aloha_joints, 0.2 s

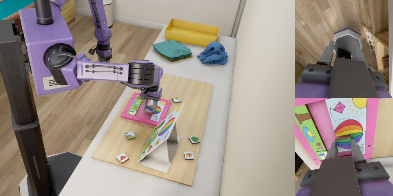R joints 105 41 49 107 -68 -68 29, 466 -190 849, 0 0 -100, 76 -65 0, 38. L joints 141 7 8 133 -47 -16 71, 353 216 867, 0 0 -100, 26 -97 0, 51. Torso joints 777. Base. Camera -46 -1173 1781, 35 70 -62, 91 -40 7
[2.457, 0.125, 0.138, 2.317, -0.826, -0.273, 1.238, 0.54, 1.836, 0.723, 0.861, 1.860, -1.191, -1.188, 0.508, 0.41, 0.777, 0.000, 0.000, 0.000]

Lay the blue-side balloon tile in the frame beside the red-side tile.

[2.457, 0.126, 0.138, 2.317, -0.826, -0.273, 1.238, 0.54, 1.831, 0.718, 0.861, 1.857, -1.193, -1.184, 0.507, 0.29, 0.777, 0.000, 0.000, 0.000]
